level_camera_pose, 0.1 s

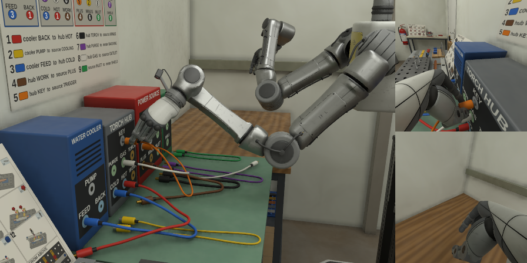R 264 214 1841, -41 91 -12, -21 3 98, 18, tips 15 27 134, 16 75 136, 7 47 80, -11 43 71. L -175 311 1037, -59 80 15, 22 -3 98, 3, tips 17 -38 133, 17 -66 135, 7 -49 68, -11 -47 60. Base. Camera 507, 0 27 96, 100 0 0
R566554710459591488479503598018t500500500i500500500m500500500r500500500 L456578509441580515522497598003t500500500i500500500m500500500r500500500 B500500500

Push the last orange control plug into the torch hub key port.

L455578510441580515522497598000t502480493i503521493m500499498r500500499
